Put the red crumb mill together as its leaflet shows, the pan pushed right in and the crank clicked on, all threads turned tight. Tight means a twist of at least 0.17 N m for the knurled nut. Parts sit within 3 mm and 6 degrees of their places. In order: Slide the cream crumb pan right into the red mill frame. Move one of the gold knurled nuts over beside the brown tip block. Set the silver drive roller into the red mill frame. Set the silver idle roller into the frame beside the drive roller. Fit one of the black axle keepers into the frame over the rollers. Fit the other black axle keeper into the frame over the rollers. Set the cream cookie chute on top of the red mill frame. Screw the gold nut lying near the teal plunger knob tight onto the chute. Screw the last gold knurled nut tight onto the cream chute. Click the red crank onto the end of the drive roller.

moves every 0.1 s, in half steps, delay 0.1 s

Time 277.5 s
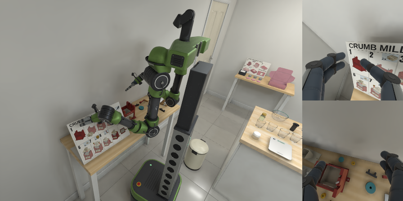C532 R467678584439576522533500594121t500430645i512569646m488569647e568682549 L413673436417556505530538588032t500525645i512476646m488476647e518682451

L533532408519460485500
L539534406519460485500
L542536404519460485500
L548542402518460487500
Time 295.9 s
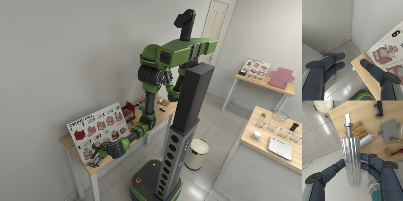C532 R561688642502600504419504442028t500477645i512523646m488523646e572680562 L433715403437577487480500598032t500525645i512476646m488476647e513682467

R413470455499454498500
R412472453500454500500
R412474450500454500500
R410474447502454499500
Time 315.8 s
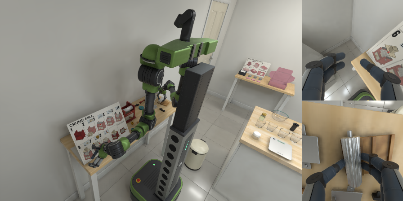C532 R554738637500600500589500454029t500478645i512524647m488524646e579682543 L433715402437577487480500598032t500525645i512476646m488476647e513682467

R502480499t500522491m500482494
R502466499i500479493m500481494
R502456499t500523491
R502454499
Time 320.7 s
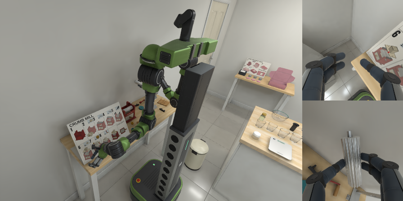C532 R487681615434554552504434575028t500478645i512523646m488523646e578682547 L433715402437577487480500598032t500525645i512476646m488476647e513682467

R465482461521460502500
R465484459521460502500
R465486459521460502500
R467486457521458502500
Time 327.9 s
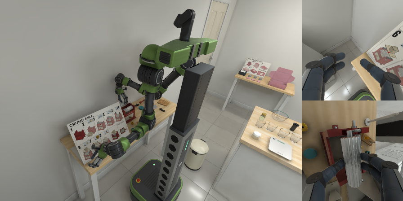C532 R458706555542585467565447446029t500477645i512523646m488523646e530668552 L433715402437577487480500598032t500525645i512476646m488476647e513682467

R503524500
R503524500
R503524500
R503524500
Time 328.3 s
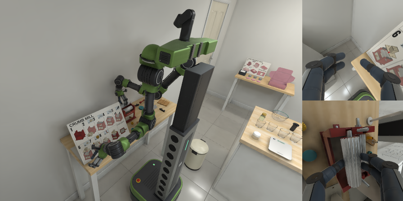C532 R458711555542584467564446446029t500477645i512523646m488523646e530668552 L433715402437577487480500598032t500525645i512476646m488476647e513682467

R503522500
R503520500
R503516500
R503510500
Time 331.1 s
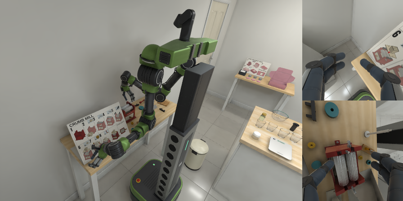C532 R474699563538591485568461437082t500450645i512549647m488548647e546676549 L433715402437577487480500598032t500525645i512476646m488476647e513682467

R625510533536502499500
R626520524535500497500
R626528520534498493500
R623536517535496490500
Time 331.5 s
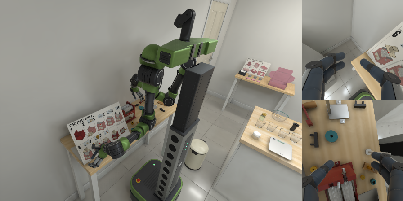C532 R496701569538592505567476430082t500450645i512549647m488549647e567681546 L433715402437577487480500598032t500525645i512476646m488476647e513682467

R619544515533496488500
R615554515534492485500
R612560518534490483500
R606566524533486481500
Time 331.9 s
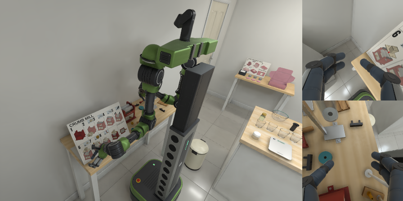C532 R514708571544587522568484428082t500450645i512549647m488549647e584682545 L433715402437577487480500598032t500525645i512476646m488476647e513682467

R603570529530484480500
R597574536529480482500
R594576541527480483500
R587574545523480484500
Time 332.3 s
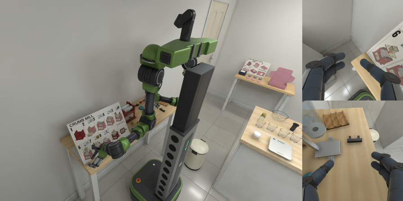C532 R533719577550575542573489432082t500450645i512549647m488549647e603679546 L433715402437577487480500598032t500525645i512476646m488476647e513682467

R578570547518484487500
R559556541510488490500
R540540531
R519522516
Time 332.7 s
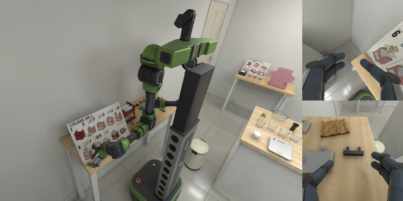C532 R547732585552565556579490439082t500450645i512549647m488549647e617674546 L433715402437577487480500598032t500525645i512476646m488476647e513682467

hold
hold
hold
hold
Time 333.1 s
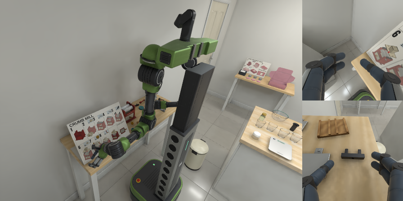C532 R549734587551565556579490440082t500450645i512549647m488549647e617674545 L433715402437577487480500598032t500525645i512476646m488476647e513682467

hold
hold
R500500500
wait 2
R505506506
R509512513
R518522521
R523526525
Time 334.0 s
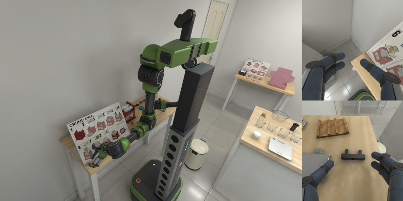C532 R550736589552565556579489440082t500450645i512549647m488549647e618674544 L433715402437577487480500598032t500525645i512476646m488476647e513682467

R523526525
R520524520
R515518514
R510510510
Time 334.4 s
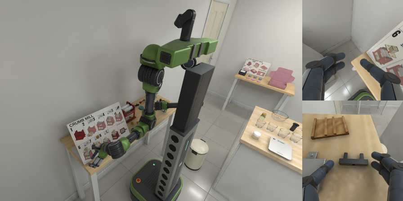C532 R554740592552565556579489440082t500450645i512549647m488549647e619673540 L433715402437577487480500598032t500525645i512476646m488476647e513682467

hold
R502502503
hold
Rt500504500i500496500m500496500
Rt500511500i500489500m500489500
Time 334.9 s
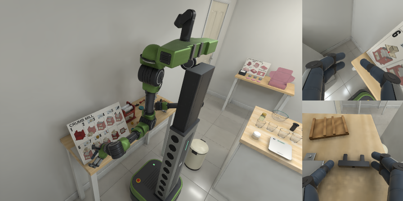C532 R554741593551565557579490440082t500450645i512549647m488549647e619673539 L433715402437577487480500598032t500525645i512476646m488476647e513682467

Rt500510500i500494500m500493500
Rt500524497i500484498m500483498
Rt500536490i500473494m500473494
Rt500528493i500478496m500476496
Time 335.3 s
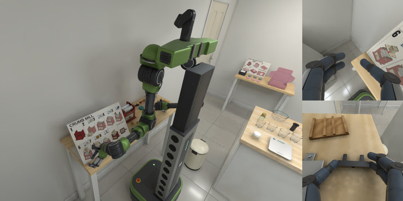C532 R554741593551565556579490440056t500464644i512532645m488543646e619673539 L433715402437577487480500598032t500525645i512476646m488476647e513682467

Rt500519496i500488498m500475497
R500492500t500507500i500503502m500478498
R500482500t500503501i500509503m500480499
R502468499t500502501i500511503m500483499
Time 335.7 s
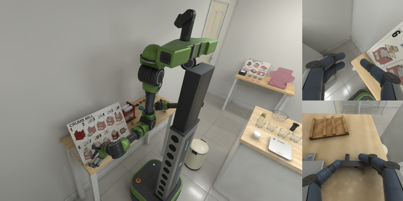C532 R554740593551565556579490440051t500466645i512524645m488545647e620673539 L433715402437577487480500598032t500525645i512476646m488476647e513682467

R502458499t500502500i500509502m500487499
R502460499t500502500i500507501m500489499
R501468502t500502499i500505500m500490499
R501482502t500502500m500492500
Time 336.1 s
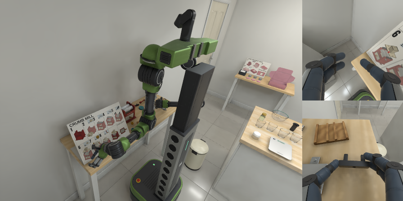C532 R554733593551565556579490440058t500462646i512533646m488542647e622672539 L433715402437577487480500598032t500525645i512476646m488476647e513682467

Ri500503500
R500498500502500499500t500503500
hold
hold
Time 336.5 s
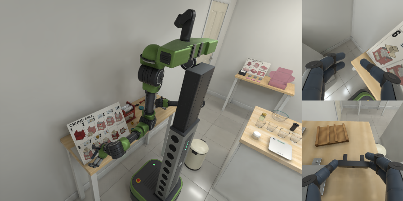C532 R554732593552564557579490440060t500461646i512535646m488541647e622672539 L433715402437577487480500598032t500525645i512476646m488476647e513682467

R495494494495502504500m500493499
R485488486490502507500
R468476474482504513500
R452466461474504519500
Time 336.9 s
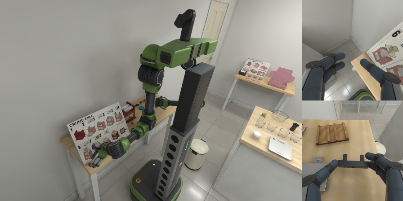C532 R552731591550569553579490439060t500461646i512536646m488541647e621672539 L433715402437577487480500598032t500525645i512476646m488476647e513682467

R438456451469504522500
R428448448466504525500
R422442448464502526500
R419440450464502529500
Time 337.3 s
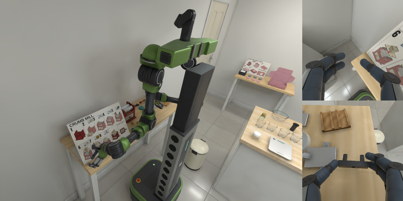C532 R539722582539584537579490440060t500461646i512536646m488541647e617674541 L433715402437577487480500598032t500525645i512476646m488476647e513682467

R416436452465500530500
R414434456466500532500
R412432460468502531500
R409432467468504531500
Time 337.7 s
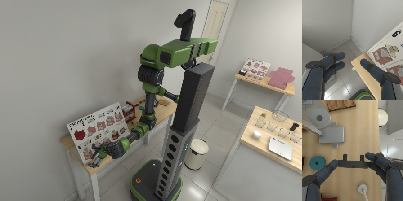C532 R525713574524595521581492441060t500461646i512536646m488541647e611677541 L433715402437577487480500598032t500525645i512476646m488476647e513682467

R410434474468504531500
R410434481466506532500
R411434490465508530500
R413434496467510529500
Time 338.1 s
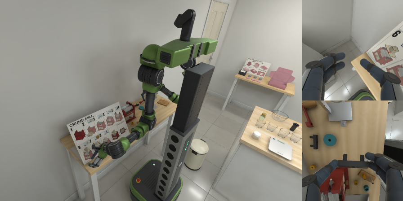C532 R509701569506600501580496440060t500461646i512536646m488541647e598680541 L433715402437577487480500598032t500525645i512476646m488476647e513682467

R416432499466508527500
R421432500466506527500
R430428502466500527500
R442428498470498527500
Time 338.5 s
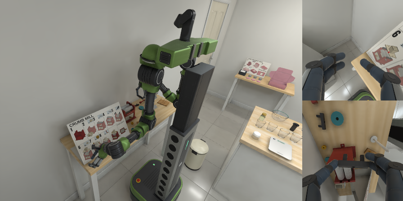C532 R493690569489597480578496437060t500461646i512536646m488541647e583682544 L433715402437577487480500598032t500525645i512476646m488476647e513682467

R458440496476494522500
R476456495485494516500
R489474495
hold
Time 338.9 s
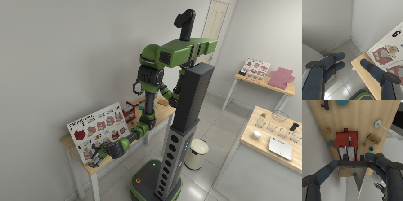C532 R485679568477592467580498440060t500461646i512536646m488541647e573682548 L433715402437577487480500598032t500525645i512476646m488476647e513682467

hold
hold
R503500500 L503500500
R503510500e502510499 L503508500e500510500
R504524499e502526499 L503524500e500526500
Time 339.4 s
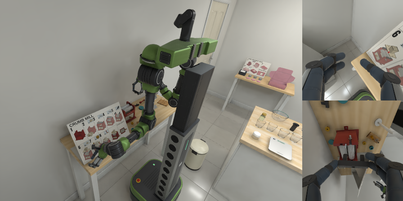C532 R485679568477591467580498440060t500461646i512536646m488541647e573682548 L433715402437577487480500598032t500525645i512476646m488476647e513682467

R504544499e503542498 L503542500e500542500
R503556500e508550497 L502556499e500550500
R503560500e508552497 L502560499e500550500
R502556499e506550498 L502556499e500550500
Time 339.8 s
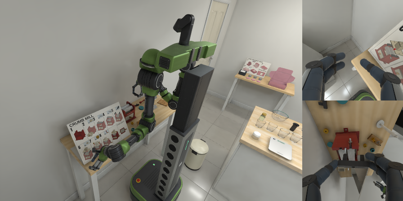C532 R485688568477591467580498440060t500461646i512536646m488541647e574690547 L433724402437577487480500598032t500525645i512476646m488476647e513690467

R502550499e502550499 L503550500e500550500
R502546499e498550501 L503546500e500550500
R503538500e492550503 L503538500e500550500
R503522500e492536503 Le499536498
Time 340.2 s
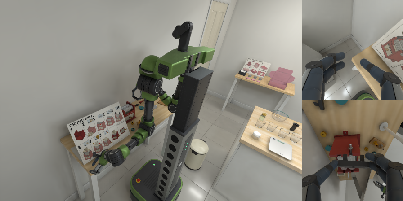C532 R485696568477591467580498440060t500461646i512536646m488541647e574697547 L433732402437577487480500598032t500525645i512476646m488476647e513696467

hold
L502500499
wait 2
R497498500500498503500
R490494500497496507500
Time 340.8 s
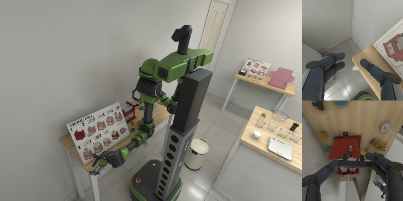C532 R485698568477591467580498440060t500461646i512536646m488541647e573701548 L433734402437577487480500598032t500525645i512476646m488476647e513701467

R479490505493496515500
R473488510490496520500
R472490520489498523500
R475488530490502524500
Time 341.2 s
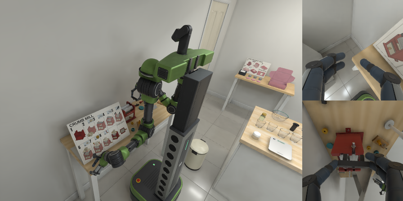C532 R481697569470588463581503442060t500461646i512536646m488541647e572701549 L433734402437577487480500598032t500525645i512476646m488476647e513701467

R474478539494506526500
R472466543499508526500
R466462535502506526500
R465468520501502522500
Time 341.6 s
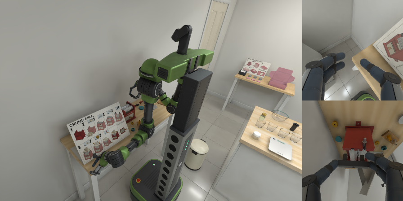C532 R475692576456581461578513439060t500461646i512536646m488541647e572701550 L433734402437577487480500598032t500525645i512476646m488476647e513701467

R476492498498498514500
R491514477494494505500
R505526462493490500500
R512526455492488499500
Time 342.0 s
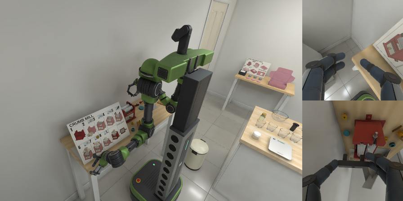C532 R471691576451577460578519440060t500461646i512536646m488541647e571701550 L433734402437577487480500598032t500525645i512476646m488476647e513701467

R512522455492490499500
R509520461493490497500
R512526472495492496500
R513532483495496494500
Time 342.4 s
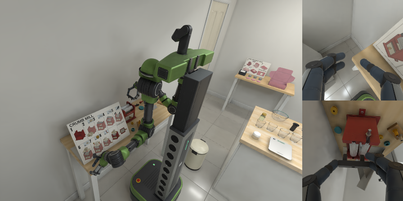C532 R472696568455576453582515445060t500461646i512536646m488541647e576701547 L433734402437577487480500598032t500525645i512476646m488476647e513701467

R513532491497498492500
R511524495497500492500
R508512497
hold
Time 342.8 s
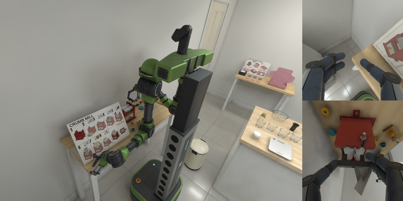C532 R474701566459576450583510446060t500461646i512536646m488541647e577701546 L433734402437577487480500598032t500525645i512476646m488476647e513701467

hold
R503500500
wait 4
R504498499
hold
hold
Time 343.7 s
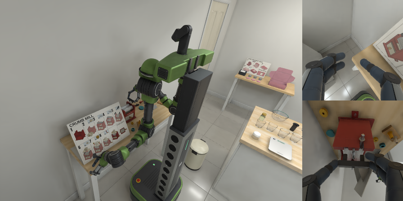C532 R474701566459577450583509446060t500461646i512536646m488541647e578701546 L433734402437577487480500598032t500525645i512476646m488476647e513701467

hold
R503502500
R501508502500500503500
R501516502
R503520500
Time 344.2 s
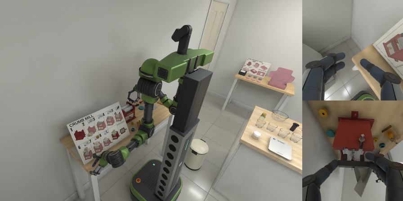C532 R474702566459576450583510446060t500461646i512536646m488541647e579701545 L433734402437577487480500598032t500525645i512476646m488476647e513701467

R502524499
R503526498
R502526499
R503524500
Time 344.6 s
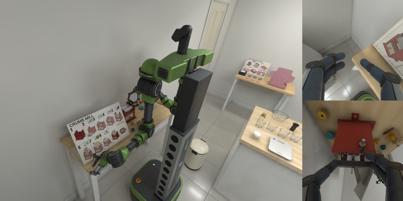C532 R474706566458576450583510446060t500461646i512536646m488541647e581701544 L433734402437577487480500598032t500525645i512476646m488476647e513701467

R503518500
R503512500
hold
hold
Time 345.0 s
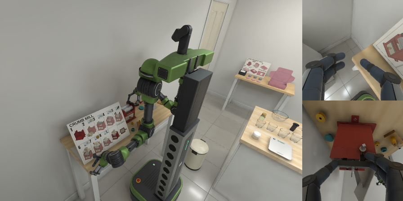C532 R475709566458576450583510446060t500460646i512536646m488541646e581701544 L433734402437577487480500598032t500525645i512476646m488476647e513701467

hold
Rt500503500m500495500
Rt500501500m500498500
Rt500499500i500501500m500501500
Rt500498500i500503500m500502500
Rt500497500i500504500m500504500
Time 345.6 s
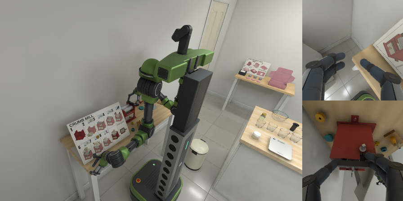C532 R474709566458576450583510445062t500459646i512536646m488541646e581701544 L433734402437577487480500598032t500525645i512476646m488476647e513701467

R503504500t500496500i500505500m500505500
Rt500492500i500510500m500511501
Rt500494500i500509500m500512501
Rm500513501
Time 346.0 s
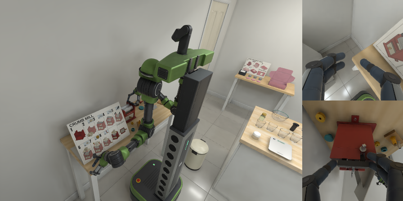C532 R474709566458576450583510445072t500453646i512543647m488542646e581701544 L433734402437577487480500598032t500525645i512476646m488476647e513701467

Rm500514500
R504504499m500514500
R510496503m500514499
R515484511t500499500i500502500m500513499
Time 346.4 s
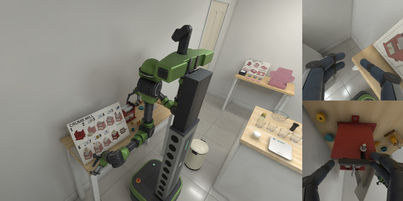C532 R474709566458576450583509445080t500451646i512547646m488549647e581701544 L433734402437577487480500598032t500525645i512476646m488476647e513701467

R522470521498502501500
R527458527494508502500m500495500
R528466522486516501500m500491500
R524482512478522501500m500490501
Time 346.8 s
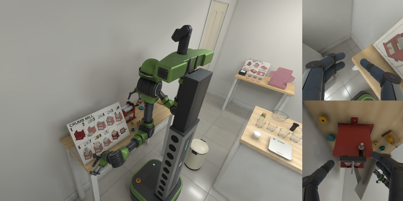C532 R478704570456574449581509443085t500451646i512549646m488557646e581701544 L433734402437577487480500598032t500525645i512476646m488476647e513701467

R520496500470526500500
R516502495468528501500
R513502493467530499500m500499500
R513504493467530499500
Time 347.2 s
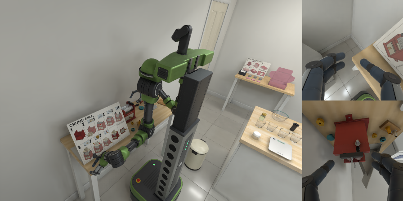C532 R481703570448565445571498430081t500450646i512549646m488549647e586701540 L433734402437577487480500598032t500525645i512476646m488476647e513701467

R510504493466530500500
R510504493466530500500
R510504493466530500500
R508502494466528500500
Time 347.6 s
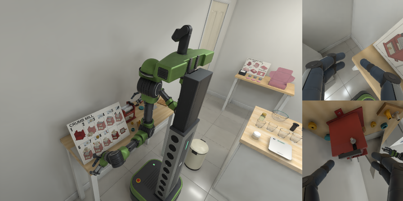C532 R482703569437553443557482420081t500450646i512549646m488549647e591700535 L433734402437577487480500598032t500525645i512476646m488476647e513701467

R506502495464528501500
R506502498464528501500
R506502498464528501500
R506502498466528500500
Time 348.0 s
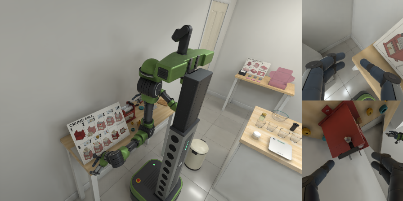C532 R483703568428542444545467417081t500450646i512549646m488549647e595699532 L433734402437577487480500598032t500525645i512476646m488476647e513701467

R506502498466528500500
R506502501464528501500
R507502503465528503500
R505504504465528503500
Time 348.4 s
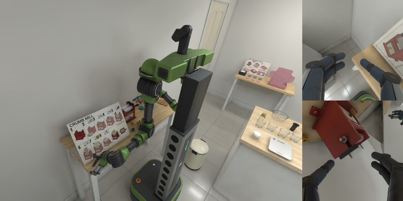C532 R483703568418528451529447421081t500450646i512549646m488549647e600697528 L433734402437577487480500598032t500525645i512476646m488476647e513701467

R505504504465528503500
R505504504462526503500
R506504508464526504500
R506504508464526504500
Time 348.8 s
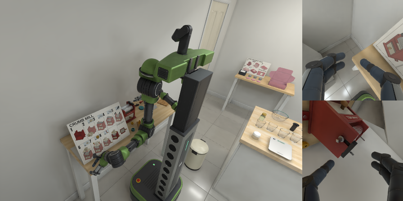C532 R484704569410516460518431430081t500450646i512549646m488549647e604696525 L433734402437577487480500598032t500525645i512476646m488476647e513701467

R507506510464528504500
R507506510464528504500
R507508510464526504500
R507508513464526504500
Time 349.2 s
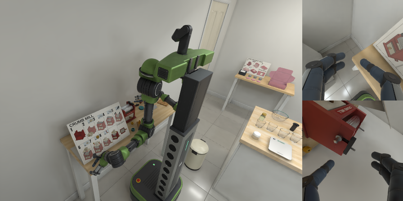C532 R485705571404506474510417445081t500450646i512549646m488549647e608694522 L433734402437577487480500598032t500525645i512476646m488476647e513701467

R507508513464526504500
R508510514464526504500
R508510514464526504500
R509510516464526504500
